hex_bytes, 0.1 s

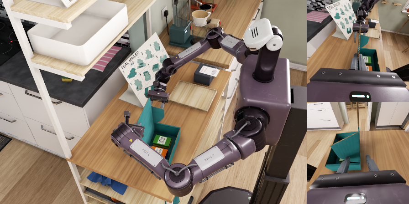R -51 1238 1180, -23 55 -80, -96 1 29, 50. L -124 1113 989, 26 53 81, 95 -2 -30, 2. Base. Camera 1374, -3 70 72, 100 5 0

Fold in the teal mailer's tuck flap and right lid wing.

8477FE86A7FA7F97FCAB2800800800800800800FFB800800800
